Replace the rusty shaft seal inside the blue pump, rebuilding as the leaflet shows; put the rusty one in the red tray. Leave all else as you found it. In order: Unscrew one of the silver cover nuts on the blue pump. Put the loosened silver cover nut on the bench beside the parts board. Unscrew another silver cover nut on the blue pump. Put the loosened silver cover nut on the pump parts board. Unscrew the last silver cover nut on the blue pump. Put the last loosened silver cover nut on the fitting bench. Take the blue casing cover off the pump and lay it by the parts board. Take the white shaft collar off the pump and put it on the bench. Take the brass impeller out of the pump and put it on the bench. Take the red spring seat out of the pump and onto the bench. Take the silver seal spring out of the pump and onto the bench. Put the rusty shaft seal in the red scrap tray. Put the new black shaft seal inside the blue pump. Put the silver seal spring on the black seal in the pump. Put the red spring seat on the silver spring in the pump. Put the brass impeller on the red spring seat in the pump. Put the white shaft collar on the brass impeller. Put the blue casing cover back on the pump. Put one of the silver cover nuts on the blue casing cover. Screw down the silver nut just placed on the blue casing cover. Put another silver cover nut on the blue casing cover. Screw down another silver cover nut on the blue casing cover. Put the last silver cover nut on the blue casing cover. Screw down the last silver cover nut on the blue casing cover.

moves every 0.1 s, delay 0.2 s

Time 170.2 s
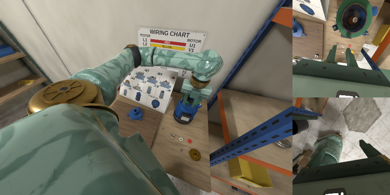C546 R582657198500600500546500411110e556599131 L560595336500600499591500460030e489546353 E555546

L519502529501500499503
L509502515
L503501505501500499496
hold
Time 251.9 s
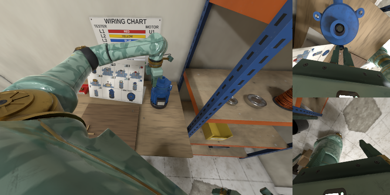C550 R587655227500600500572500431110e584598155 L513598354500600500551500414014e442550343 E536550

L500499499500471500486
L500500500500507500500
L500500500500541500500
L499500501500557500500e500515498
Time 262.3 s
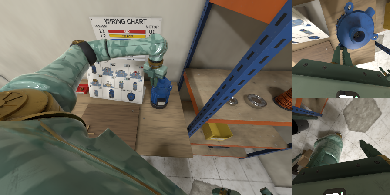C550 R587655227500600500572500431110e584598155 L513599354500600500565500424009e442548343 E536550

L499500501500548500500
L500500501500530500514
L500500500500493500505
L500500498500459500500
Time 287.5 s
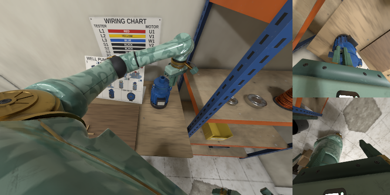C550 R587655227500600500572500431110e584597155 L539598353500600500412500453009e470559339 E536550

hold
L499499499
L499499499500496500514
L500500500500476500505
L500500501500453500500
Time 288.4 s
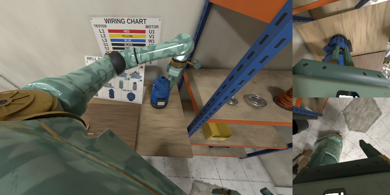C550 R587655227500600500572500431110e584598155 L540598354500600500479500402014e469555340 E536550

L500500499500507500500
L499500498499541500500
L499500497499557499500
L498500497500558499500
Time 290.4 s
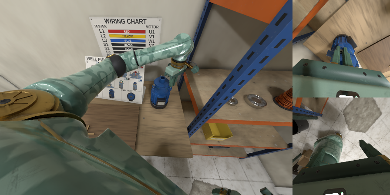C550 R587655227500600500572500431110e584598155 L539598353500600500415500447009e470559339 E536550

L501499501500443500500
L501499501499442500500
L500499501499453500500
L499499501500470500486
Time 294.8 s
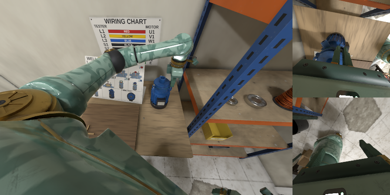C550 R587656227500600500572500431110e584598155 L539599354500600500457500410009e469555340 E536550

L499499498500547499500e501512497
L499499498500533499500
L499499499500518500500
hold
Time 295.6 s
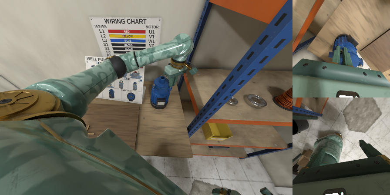C550 R587655227500600500572500431110e584598155 L539599353500600500419500442024e470558339 E536550

L501500503500442500500
L500499502500453500500
L500499501499471500486
L499499499499507500500
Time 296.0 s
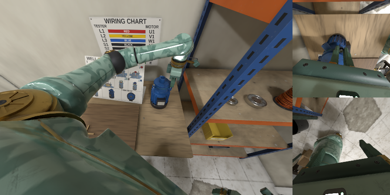C550 R587655227500600500572500431110e584597155 L540598354500600500491500400009e469553341 E536550

L499499498500541500500
L499499497500558500500
L499499498500558500500e502516495
L499499498500546500500
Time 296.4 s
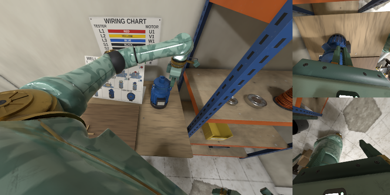C550 R587655227500600500572500431110e584597155 L539598353500600500447500415009e469555340 E536550

L499499499500528500515
L500499500500493500505
L501500500500459500500
L501500501500443500500
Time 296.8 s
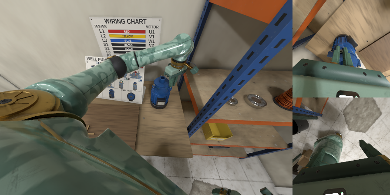C550 R587655227500600500572500431110e584598155 L539598353500600500420500440019e470559339 E536550

L500499502500443500500
L500499502500453500500
L500500501500471500486
L500500499500507500500e500505499
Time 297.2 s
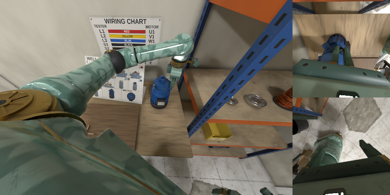C550 R587655227500600500572500431110e584598155 L540599354500600500486500401014e469553341 E536550

L499500498500541500500
L499500498500557500500
L498500498500559500500
L498500498500548500500
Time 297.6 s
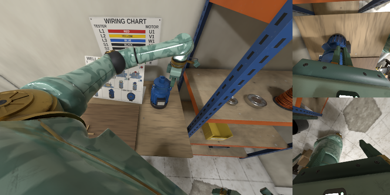C550 R587655227500600500572500431110e584598155 L540598353500600500438500421009e470556340 E536550

L499500499500529500514
L500500500500493500505e501501499
L501500501500459500500
L501499501500443500500
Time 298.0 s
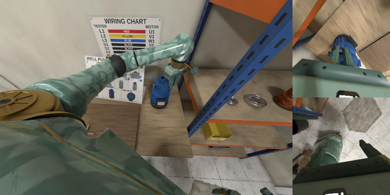C550 R588655227500600500572500431110e585598155 L539599353500600500426500433014e470559339 E536550

L500499502500442500500
L500499502500452500500
L500499501499471500486
L500499499499507500500
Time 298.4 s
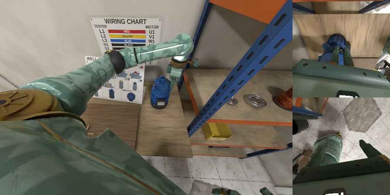C550 R587656227500600500572500431110e584598155 L540599354500600501486501401014e469553341 E536550

L499499498500541500500e501511498
L499499497500557499500
L499499497500558499500
L498499498500547500500
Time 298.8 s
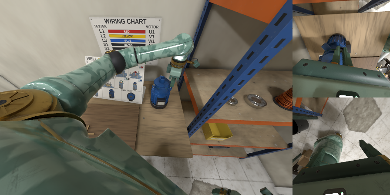C550 R587655227500600500572500431110e584598155 L539599353500600500447500415009e469556340 E536550

L499499498500529500514
L500499499500493500505
L501500500500459500500e500494501
L501500502500443500500
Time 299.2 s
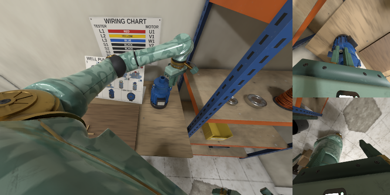C550 R587655227500600500572500431110e585598155 L539599353500600500426500433014e470558340 E536550

L500500502500442500500
L499499502500453500500
L500499501500471500486
L500499500500507500500
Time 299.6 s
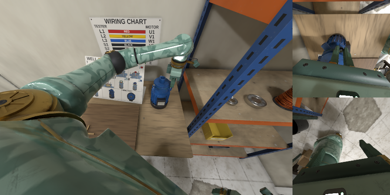C550 R587656227500600500572500431110e584598155 L540599354500600500486500401014e469554341 E536550

L500499498500541500500
L499499497500557500500
L499499497500558500500e502515496
L499499498500547500500
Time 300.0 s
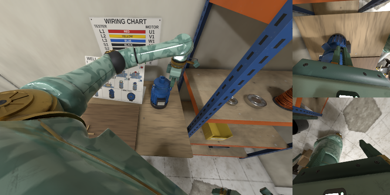C550 R587656227500600500572500431110e584598155 L539599353500600500438500421009e469556340 E536550

L499499498499529500514
L500499499500493500505
L501499500500459500500
L501500502500443500500
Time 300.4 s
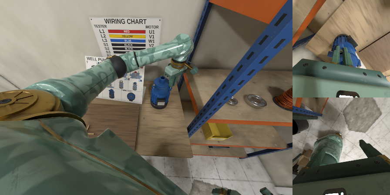C550 R587656227500600500572500431110e584598155 L539599353500600500426500433014e470558339 E536550

L500500502500442500500
L500499502500453500500e498493502
L500499501500471500486
L500500499500507500500
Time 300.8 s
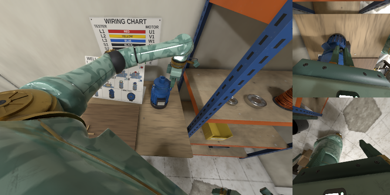C550 R587655227500600500572500431110e584598155 L540599354500600500486500401014e469553341 E536550

L499500498500541500500
L499500497500557500500
L499500497499558499500
L499500498499547499500
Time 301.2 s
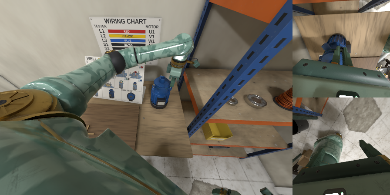C550 R587655227500600500572500431110e584598155 L539599353500600501447500415009e469556340 E536550

L499500498500529500515
L500500499500493500505
L501500500500459500500e499494501
L500499502500443500500
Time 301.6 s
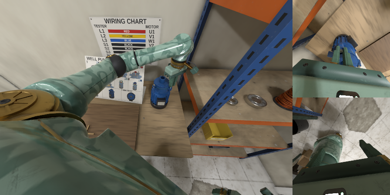C550 R587655227500600500572500431110e584598155 L539599353500600500426500433014e470558340 E536550

L500499502500442500500
L500499502500453500500
L500499501500471500486
L500499499500507500500
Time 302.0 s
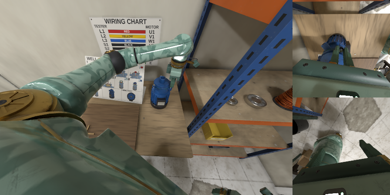C550 R587656227500600500572500431110e584598155 L540599354500600500491500400010e469553341 E536550

L500499498500541500500
L499499497500557500500e502515497
L499499497500558500500
L499499498500547500500
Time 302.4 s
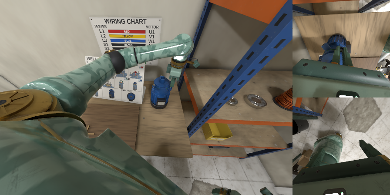C550 R587655227500600500572500431110e584597155 L539599353500600500438500421009e469556340 E536550

L499499498500533500500
L499499498500517500500
L499499499500506500500
hold
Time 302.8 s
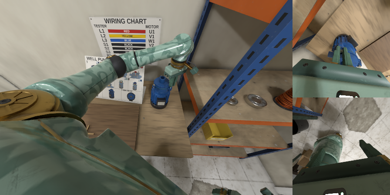C550 R587655227500600500572500431110e584597155 L539599353500600501412500453009e470559339 E536550

hold
L500499499499475500515
L501499500500450500505
L501499501500440500500e499489502
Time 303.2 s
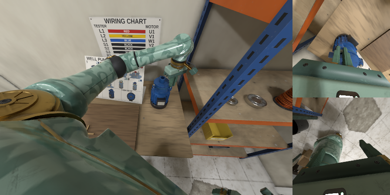C550 R587655227500600500572500431110e584597155 L539599353500600500425500434022e470558339 E536550

L501500502500442500500
L500500502500453500500
L500499502500471500486
L500499500500508500500
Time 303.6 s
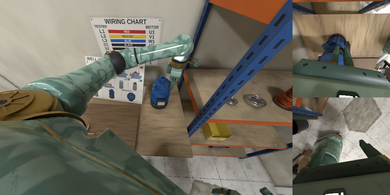C550 R587656227500600500572500431110e584598155 L540599354500600500491500400010e469554341 E536550

L499499498500541500500
L499499498500557500500
L499499498500558499500
L499499498500547499500e501513497
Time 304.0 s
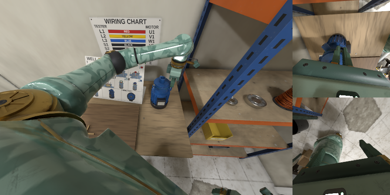C550 R587656227500600500572500431110e584598155 L539599353500600500438500421009e470556340 E536550

L499499499500529500514
L500499499500493500505
L501499500500459500500
L501500502500443500500
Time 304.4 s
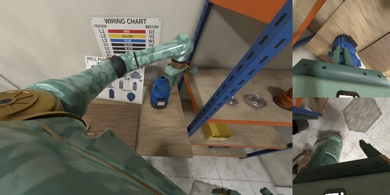C550 R587655227500600500572500431110e584598155 L539599353500600500420500440014e470558339 E536550

L500500503500442500500
L500500502500453500500
L500499500500471500486
L500499499499507500500e501505499
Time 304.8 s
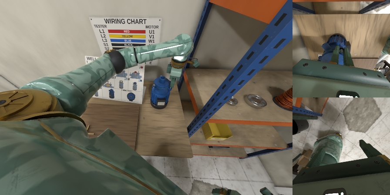C550 R587655227500600500572500431110e584598155 L540599354500600500491500400010e469553341 E536550

L499499498499541500500
L499499498500558500500
L498499498500559499500
L498499498500547499500
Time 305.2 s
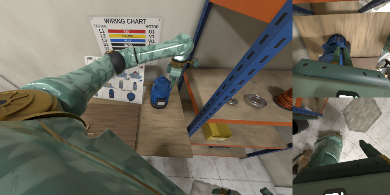C550 R587655227500600500572500431110e584597155 L539599353500600500447500415009e470556340 E536550

L499499499500528500514
L500499499500493500505
L501499500501459500500e500492502
L501500502500443501500
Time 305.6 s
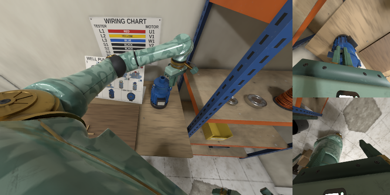C550 R587655227500600500572500431110e584598155 L539599353500600500420500440023e470558340 E536550

L500500502500442500500
L500499502500453500500
L500499501500471500478
L500499499500507500500
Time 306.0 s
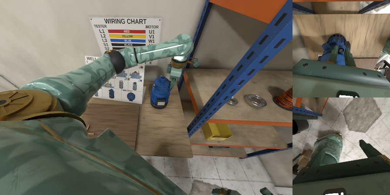C550 R587655227500600500572500431110e584598155 L540599354500600500486500401014e469553341 E536550

L499499498500541500500e501512497
L499499497500558500500
L499499497500558500500
L498499498500547499500
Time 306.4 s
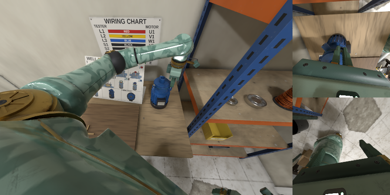C550 R587656227500600500572500431110e584598155 L540599353500600500438500422009e470556340 E536550

L499499498500529500514
L500499499500493500505
L500499501500459500500
L500500502500443500500
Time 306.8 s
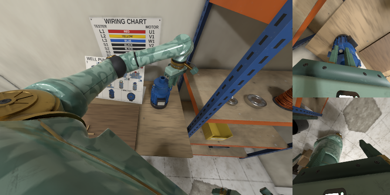C550 R587656227500600500572500431110e584598155 L540599353500600500426500433014e470558340 E536550

L501500502500442500500e499490503
L501500502500453500500
L500500501499471500486
L499499499500507500500
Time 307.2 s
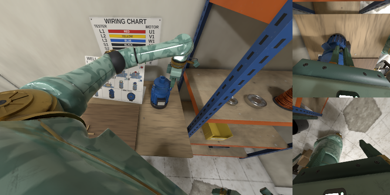C550 R587655227500600500572500431110e584598155 L540599354500600500486500401014e469553341 E536550

L499499498500541500500
L499499497500557500500
L498499497500558500500
L498499498500547500500e501512496
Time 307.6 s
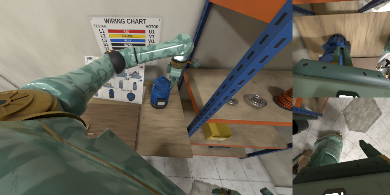C550 R587655227500600500572500431110e584597155 L540599353500600500438500421009e469556340 E536550

L498499499500529500515
L499499499500493500505
L501499500500459500500
L502499502500443500500
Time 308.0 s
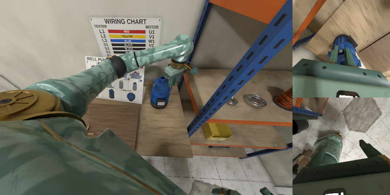C550 R588656227500600500572500431110e584598155 L539599353500600500420500440019e470559340 E536550

L501499502500442500500
L500499502500453500500
L499500501499471500486
L499500499499507500500e500506499
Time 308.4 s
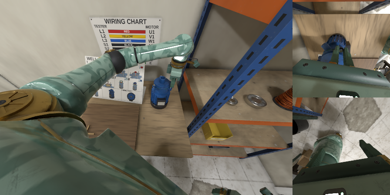C550 R587656227500600500572500431110e584598155 L540599354500600500491500400010e469553341 E536550

L499500498500541500500
L499500497500558499500
L498500497500559499500
L498500498500548500500
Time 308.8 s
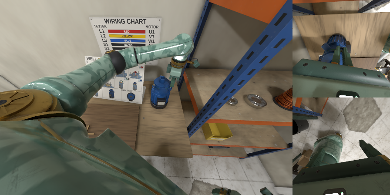C550 R587655227500600500572500431110e584598155 L540599354500600500448500415009e469556340 E536550

L498500498500530500514
L499500499500494500505
L501500501500459500500
L501499502500443501500e500490502
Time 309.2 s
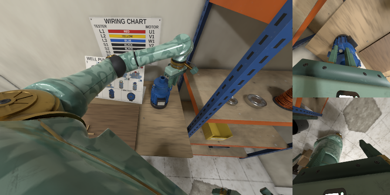C550 R587655227500600500572500431110e584598155 L539599353500600500420500440014e469558340 E536550

L501499502500443501500
L501500501500453500500
L500499501500471500486
L499499500500507500500
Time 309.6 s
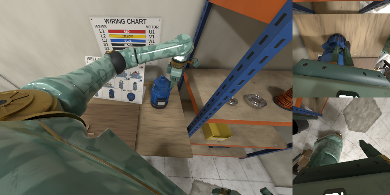C550 R587655227500600500572500431110e584598155 L540599354500600500491500400010e469554341 E536550

L499499498500541499500
L499499497500557499500
L498499497500558500500
L498499498500547500500
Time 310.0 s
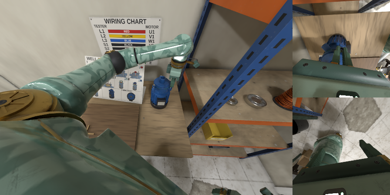C550 R587655227500600500572500431110e584598155 L540599353500600500447500415009e469556340 E536550

L498499498500533500500e502508498
L499499499500518500500
L499499499
hold
